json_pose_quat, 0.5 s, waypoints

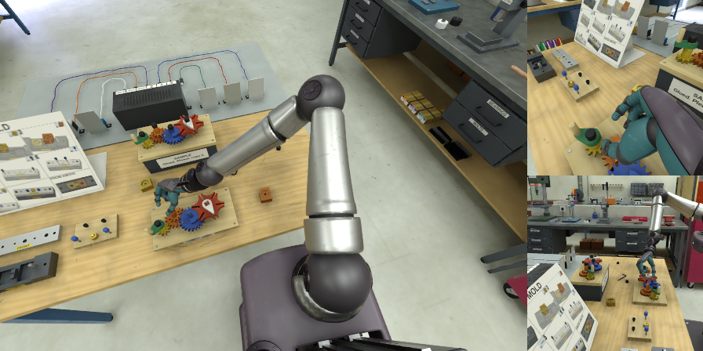R 386 409 127, -40 47 -79, 76 65 0, 19, tips 15 23 124, 16 71 125, 6 43 73, -10 40 63, -22 39 57. Base. Camera 11 143 837, 53 -9 -85, -17 -99 0
{"arm": {"position": [0.386, 0.409, 0.127], "rotation": [0.295, -0.393, -0.860, -0.136], "gripper": 0.019, "thumb": [0.015, 0.023, 0.124], "index": [0.016, 0.071, 0.125], "middle": [0.006, 0.043, 0.073], "ring": [-0.010, 0.040, 0.063], "little": [-0.022, 0.039, 0.057]}, "base": [0.000, 0.000, 0.000]}

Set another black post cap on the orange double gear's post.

{"arm": {"position": [0.495, 0.291, 0.114], "rotation": [0.288, -0.442, -0.836, -0.152], "index": [0.015, 0.072, 0.126], "middle": [0.007, 0.044, 0.074], "ring": [-0.010, 0.040, 0.066], "little": [-0.021, 0.039, 0.059]}}
